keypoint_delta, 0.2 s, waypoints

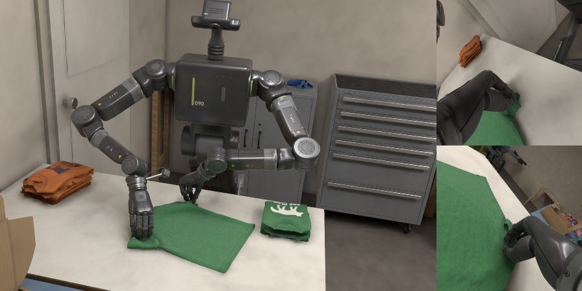R -180 812 1230, 6 99 -16, 32 -17 -93, 13, tips 15 33 124, 21 60 125, 4 61 125, -13 61 122, -27 63 109. L -46 802 1449, 0 100 0, 87 0 -49, 0, tips 14 -38 126, 23 -50 125, 6 -51 126, -10 -43 56, -22 -42 51. Base. Camera 1590, 3 37 93, 100 -7 0

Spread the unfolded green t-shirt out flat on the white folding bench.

R500503501497501505501500495t500495501i500500500m500500500r500500500l500500500 L505500506500500498502500502t505462481i496517492m499518489r500500500l501501500
